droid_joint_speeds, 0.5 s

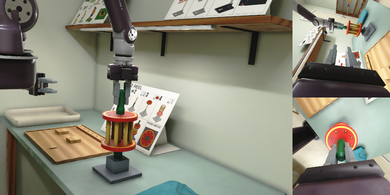R joints -10 21 38 92 0 28 116, 429 -125 1046, 0 0 -100, 96 -27 0, 25. L joints 55 46 65 67 -122 -92 92, 318 228 1045, 39 -92 1, 0 0 -100, 30. Torso joints 870. Base. Camera -96 -923 1225, 61 77 -17, 79 -61 7

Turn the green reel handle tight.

[0.00, 0.00, 0.00, 0.00, -0.01, -0.01, 1.67, 1.00, 0.00, 0.00, 0.00, 0.00, 0.00, 0.00, 0.00, 0.68, 0.000, 0.000, 0.000, 0.000]
